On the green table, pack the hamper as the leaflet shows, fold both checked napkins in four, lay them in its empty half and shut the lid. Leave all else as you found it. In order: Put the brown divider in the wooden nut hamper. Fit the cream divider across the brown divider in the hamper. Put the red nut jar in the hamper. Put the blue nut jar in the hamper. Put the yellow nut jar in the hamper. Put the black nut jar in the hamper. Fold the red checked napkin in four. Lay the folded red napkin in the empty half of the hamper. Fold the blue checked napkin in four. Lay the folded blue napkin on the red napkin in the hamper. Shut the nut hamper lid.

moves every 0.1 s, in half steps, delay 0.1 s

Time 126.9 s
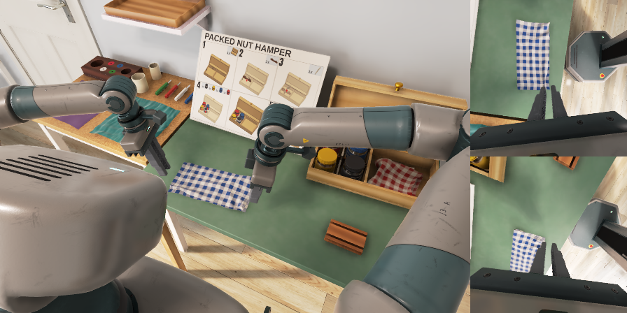C547 R502671368482598505483502402014e592591333 L438671394518598494484497401014e341607385

R584492485504450492500 L512498517496450508500
R584494485504450492500 L512498517496450508500
R584494485502450493500 L510498518497450505500
R582494488502450493500 L509498516496450506500
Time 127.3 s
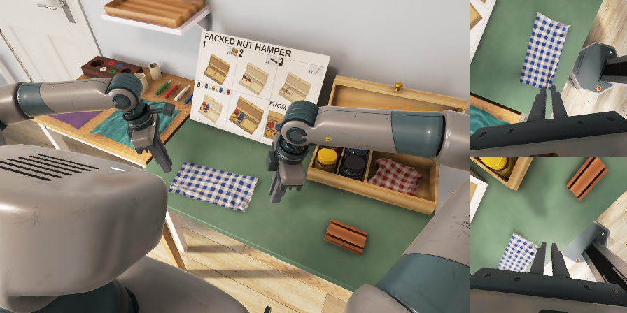C547 R515670367485599503510504401014e599591325 L439671397516599497512495401014e345606387

R584492487501450491500 L509500516496450506500e526490515
R584492487503450491500 L509500516496450508500
R584492487503450491500 L509500516496450508500
R584492485504450492500e530500450 L511498515498450507500
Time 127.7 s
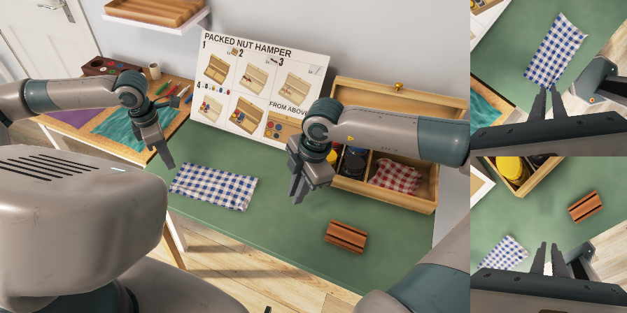C547 R528669365489599500537504407014e606592317 L441672400513599498539493408014e348605389

R582492488502450493500 L509498516497448505500
R582492488502450493500 L509500514497450505500
R582494488502450493500 L506502513496450506500
R582492488504450492500 L506504513496450506500
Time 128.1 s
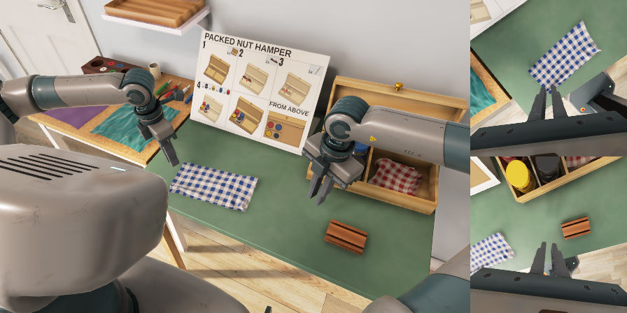C547 R542668363492600499561504421014e611592309 L442672403510600500563494422014e351604391

R584492487503450491500 L506504513496450508500
R582492488503450491500 L508506510496450508500
R578492487504452492500e519502454 L507506508496450508500
R566494491502458493500e514500464 L505510509497456505500
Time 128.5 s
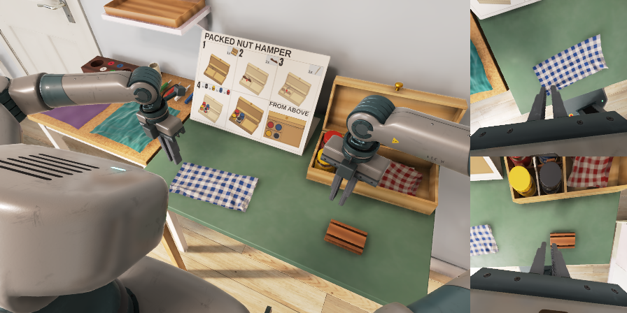C547 R555667362497600500580502440014e615593300 L444673405506600500582495442014e355604393

R552494492501468496500 L508516510497464503500e518502509
R534496493501480496500 L508528512499476503500
R518496496 L508544512
L504554507
